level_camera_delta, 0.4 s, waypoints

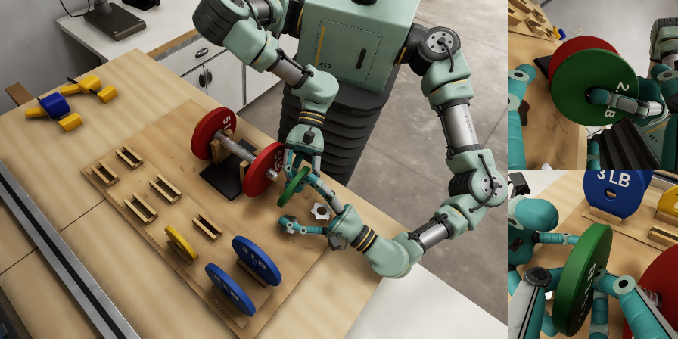R 101 630 409, -25 60 -76, -79 33 52, 6, tips 0 -13 144, -8 -5 138, 6 8 142. L 127 637 388, -78 -14 61, 11 -99 -9, 142, tips 0 79 147, 69 -40 147, -68 -40 147. Base. Camera 738, 1 81 59, 100 -1 0

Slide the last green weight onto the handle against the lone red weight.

R499497501500500500524t500522487i482490481m520477474 L481497515501499501490t500494500i495503500m505503500 B500500500
